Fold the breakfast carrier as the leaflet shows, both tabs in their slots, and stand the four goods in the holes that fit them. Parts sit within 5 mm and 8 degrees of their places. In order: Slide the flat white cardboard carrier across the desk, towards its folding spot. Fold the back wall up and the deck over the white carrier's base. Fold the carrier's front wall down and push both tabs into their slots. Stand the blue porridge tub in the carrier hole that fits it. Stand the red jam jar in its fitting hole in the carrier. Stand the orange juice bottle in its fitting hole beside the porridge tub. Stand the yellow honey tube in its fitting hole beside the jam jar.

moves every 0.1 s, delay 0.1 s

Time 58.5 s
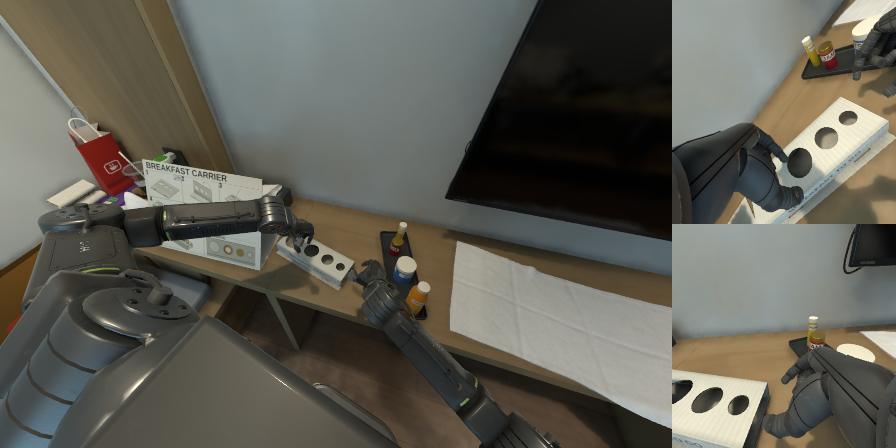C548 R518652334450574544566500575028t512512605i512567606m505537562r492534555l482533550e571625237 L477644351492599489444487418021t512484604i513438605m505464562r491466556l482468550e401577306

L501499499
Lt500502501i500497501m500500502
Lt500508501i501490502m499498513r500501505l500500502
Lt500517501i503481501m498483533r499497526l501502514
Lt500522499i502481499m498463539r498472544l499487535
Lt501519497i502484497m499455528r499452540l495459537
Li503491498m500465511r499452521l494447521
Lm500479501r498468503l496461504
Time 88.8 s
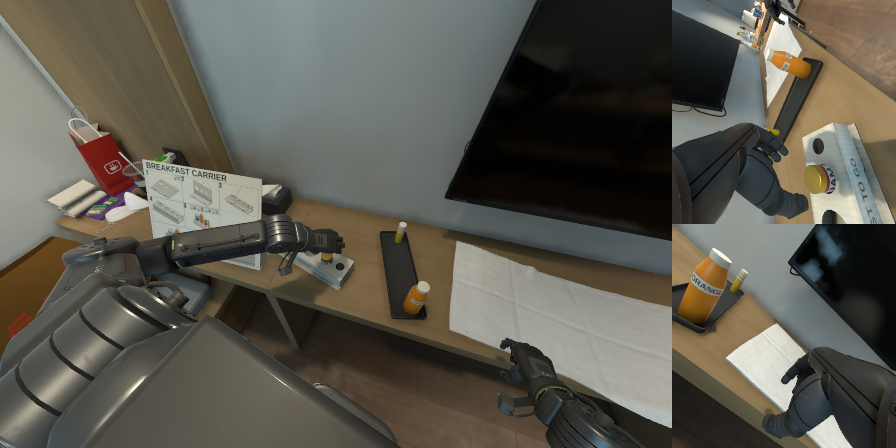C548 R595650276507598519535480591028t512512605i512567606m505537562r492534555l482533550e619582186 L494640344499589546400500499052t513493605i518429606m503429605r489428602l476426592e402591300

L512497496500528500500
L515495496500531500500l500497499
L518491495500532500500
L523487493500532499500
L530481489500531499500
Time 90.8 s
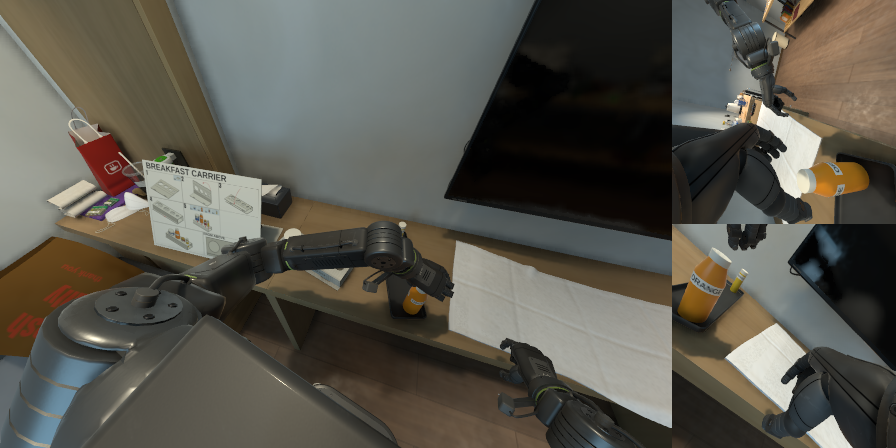C548 R595650276507598519535480591028t512512605i512567606m505537562r492534555l482533550e619582186 L552627309527589538418500557065t513500605i518422606m503422605r489422602l477421590e452609315

hold
L499500500500499500500
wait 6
L498499500
hold
hold
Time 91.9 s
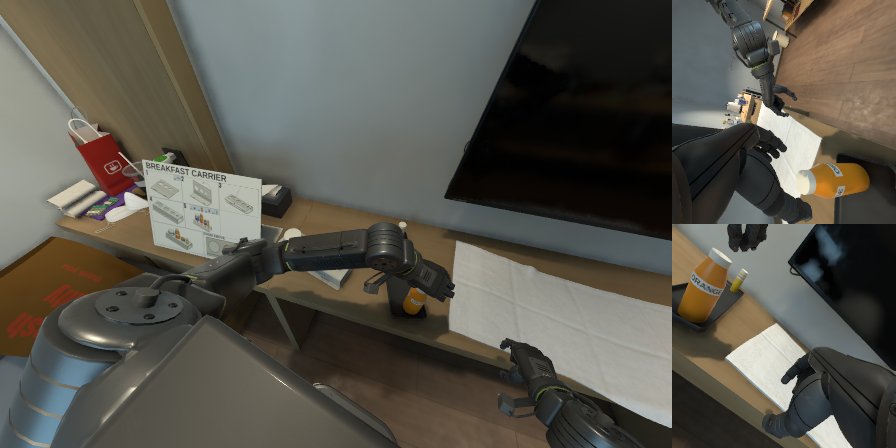C548 R595650276507598519535480591028t512512605i512567606m505537562r492534555l482533550e619582186 L553627309526589538417500556065t513500605i518422606m503422605r489422602l477421590e453610315

hold
L500511502501501500500
L502523504
L503534506
L503537507
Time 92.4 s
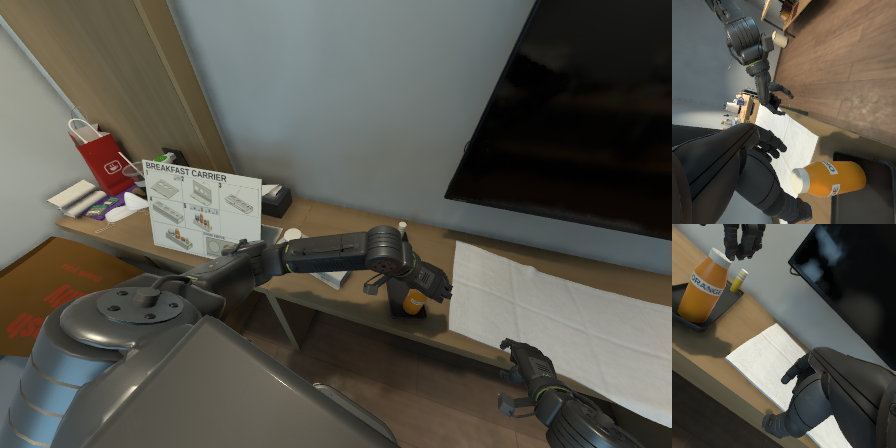C548 R595650276507598519535480591028t512512605i512567606m505537562r492534555l482533550e619582186 L553632310527588539418500557065t513500605i518422606m503422605r489422602l477421590e452610314

L503535506
L503532506t500498500i500502500m500503500r500502500l500502501
L502526504t500492500i500508500m500508500r500508500l500508502
L501520504t500489500i500511500m500512500r500511500l500511501
L500511502t500489500i500511500m500511500r500512500
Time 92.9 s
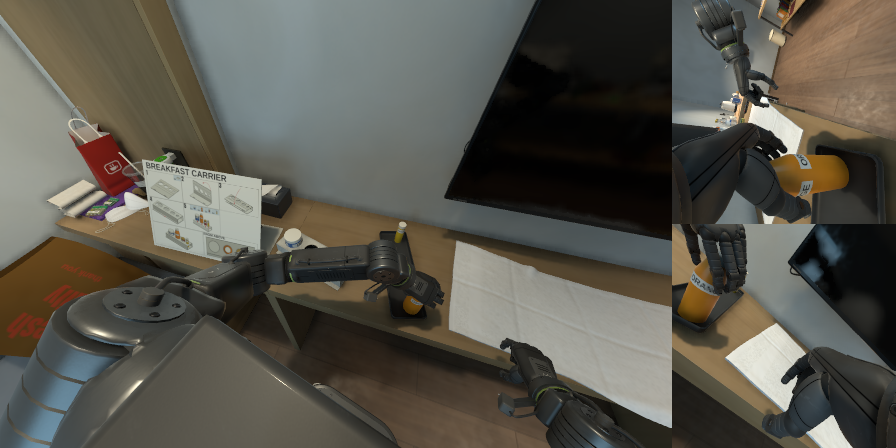C548 R595650276507598519535480591028t512512605i512567606m505537562r492534555l482533550e619582186 L555646313526588538418500557056t513495605i518427606m503427605r489427602l477426592e452614311

L500505500t500491500i500504500m500505500r500505500
Lt500502500i500504500m500498500r500504500l500503500
Lt500494499m501502499r500504500l500505500
L499500500t501486498i500508499m501505499
Lt502478496i500510498m500507499
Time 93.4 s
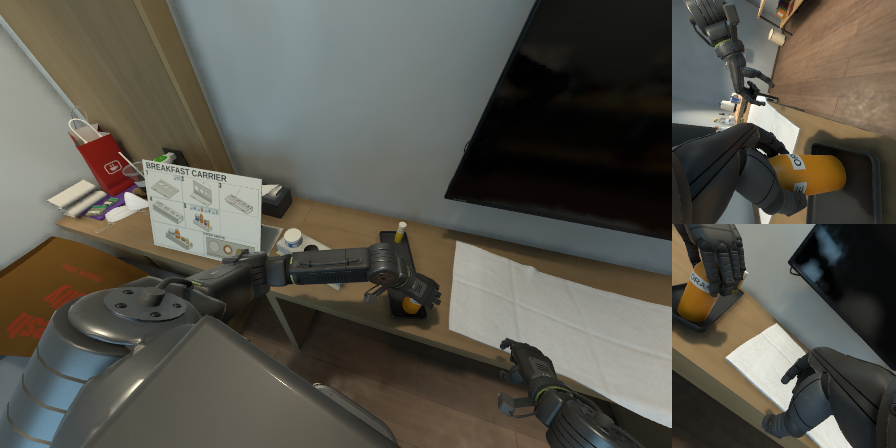C548 R595650276507598519535480591028t512512605i512567606m505537562r492534555l482533550e619582186 L555648313527588539418500557043t513489605i518434606m503433605r489437602l477436592e452614310

hold
L499497500t502478496i499513498m500508499r500503500l500503500
L498486500
L496474502500498499500t501479496
L484468511501493499500r500503499
L471469521501486500500
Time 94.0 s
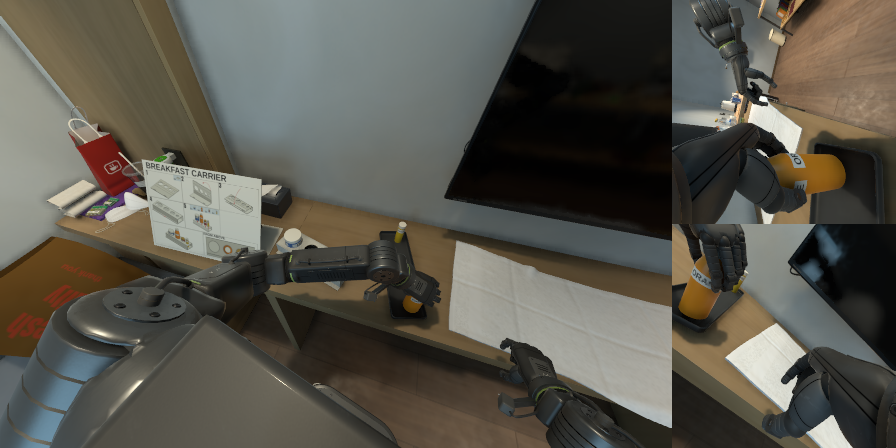C548 R595650276507598519535480591028t512512605i512567606m505537562r492534555l482533550e619582186 L555645314527588539418500557041t514488605i517434605m503434606r489440603l477440591e452613311

L460474530500481500500
L455477535500479500500
L453478537500479500500e463490499
L453478537500480500500
L453477536500481500500t499480496
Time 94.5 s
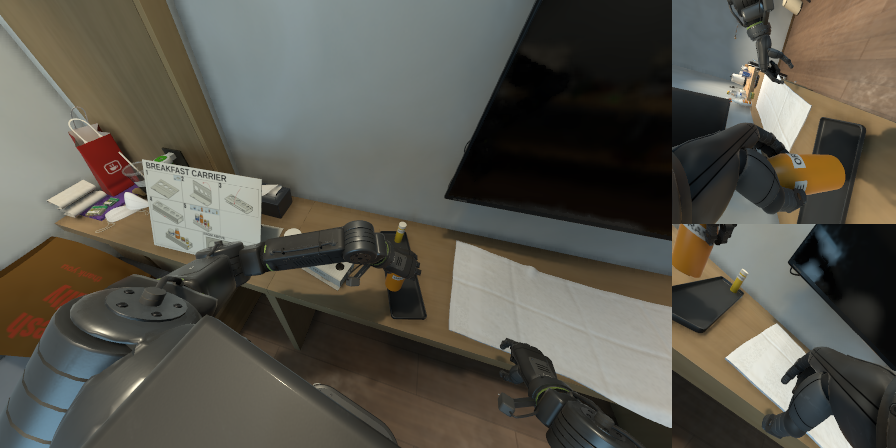C548 R595650276507598519535480591028t512512605i512567606m505537562r492534555l482533550e619582186 L540634326517588544406500535041t514488605i517435605m503435606r489441602l477440591e439609312

L452477536500481500500
L451477535500481501500
L451479535500481501500
L450481534501481501500
L449483532501480500500
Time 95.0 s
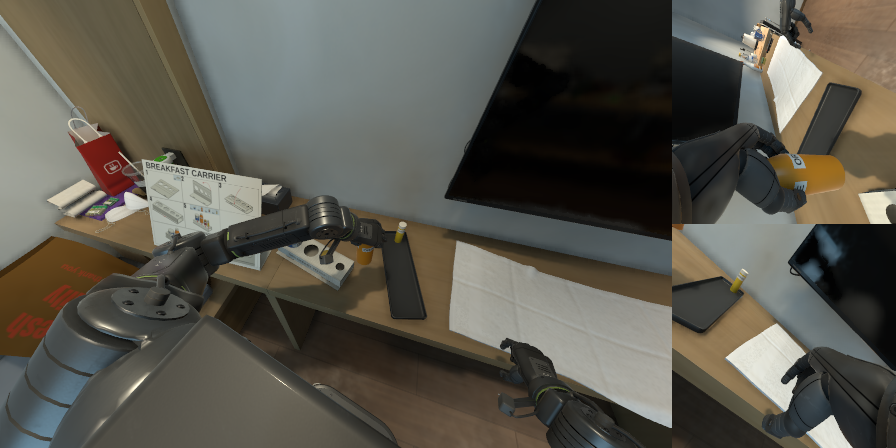C548 R595650276507598519535480591028t512512605i512567606m505537562r492534555l482533550e619582186 L519624341504588547400500508041t513488605i517435605m503435606r489440602l477440591e423601312

L446487530501480500500
L445493528500479500500
L444502523500478501500
L446511518500478501500
L452517511500481501500
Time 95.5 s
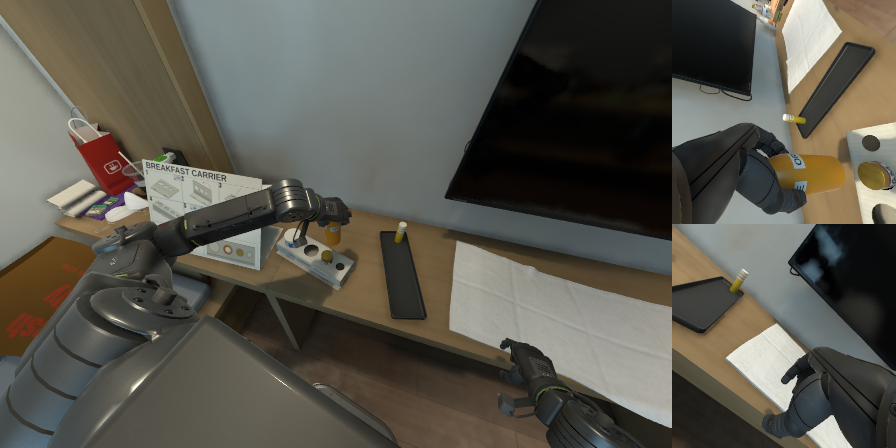C548 R595650276507598519535480591028t512512605i512567606m505537562r492534555l482533550e619582186 L496620354490588546402500478041t513488605i517435605m503435606r489440602l477440591e408590308

L462519506501485501500
L475515502501490500500t499481496i500512498
L487509500
hold
L499500498500499501500t499480496
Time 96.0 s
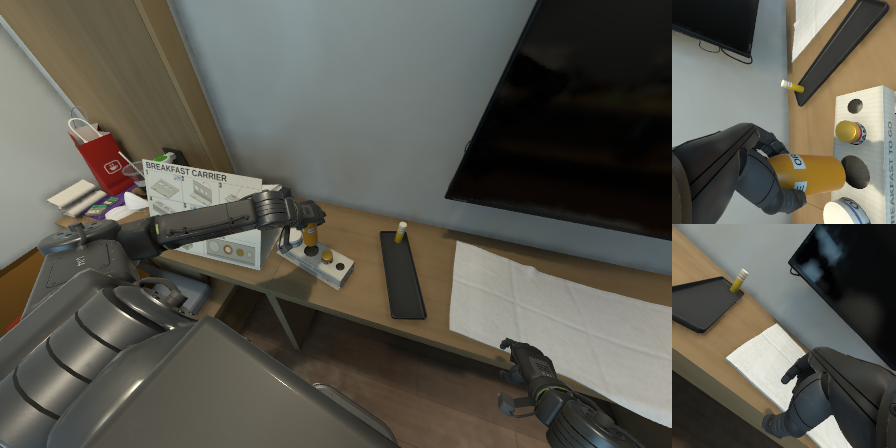C548 R595650276507598519535480591028t512512605i512567606m505537562r492534555l482533550e619582186 L481627357481588543409500458041t513488605i518435606m503435606r489440602l477440591e399583302

hold
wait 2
L499499499
hold
L499504499
L500512499499500499500
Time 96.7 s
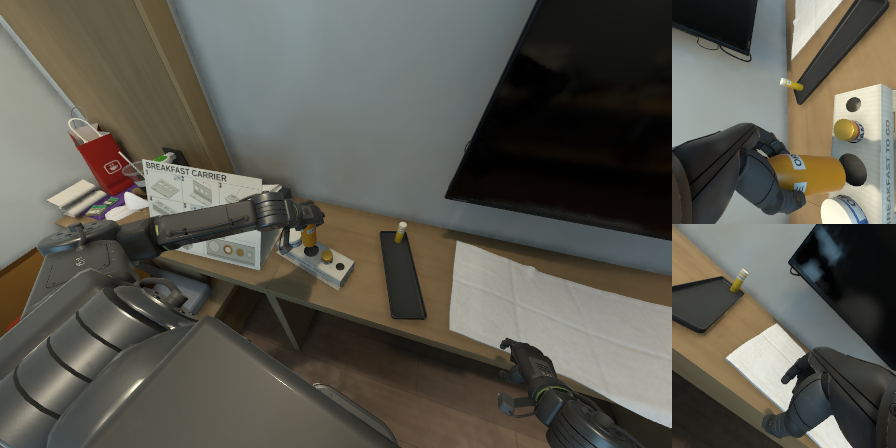C548 R595650276507598519535480591028t512512605i512567606m505537562r492534555l482533550e619582186 L481627357479588543409500458041t512488604i518435606m503435606r489440602l477440591e399583302

L500520499
L500524499
L500520498
L500513498t501481497i499511498m500507498r501501500
hold
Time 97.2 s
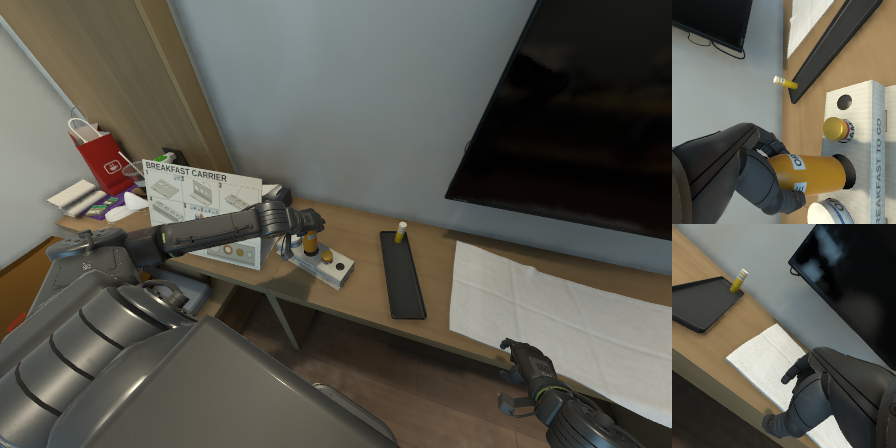C548 R595650276507598519535480591028t512512605i512567606m505537562r492534555l482533550e619582186 L481635357480589542409500458041t512488604i518435606m503435606r489440602l477440591e400587301

L500502499
hold
Lt501480496i500511498m501507498
hold
hold
hold
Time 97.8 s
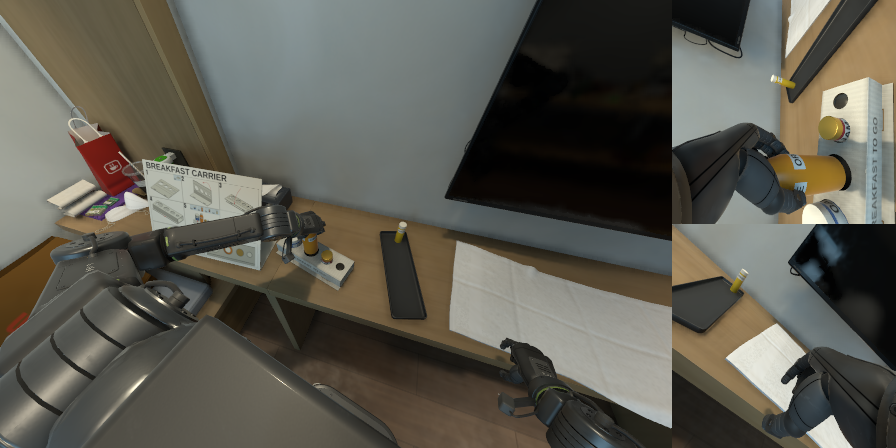C548 R595650276507598519535480591028t512512605i512567606m505537562r492534555l482533550e619582186 L481637357480589542409500458041t513488605i518435605m503435605r490440602l477440591e400588300

Lt500479496
L500498498
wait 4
L500501499
L500504499499500500500
L500506498
L500506499499500500500
L500505499
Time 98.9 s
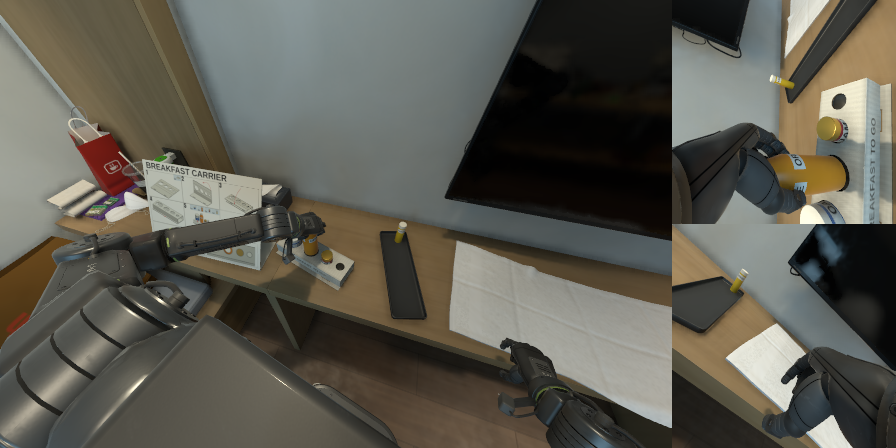C548 R595650276507598519535480591028t512512605i512567606m505537562r492534555l482533550e619582186 L481638357480589541409500458041t513488605i518435605m503435605r490440602l477440591e401589300

L500505499
L500505499
L499506499
L499506499t501479496r500502500
L499506499
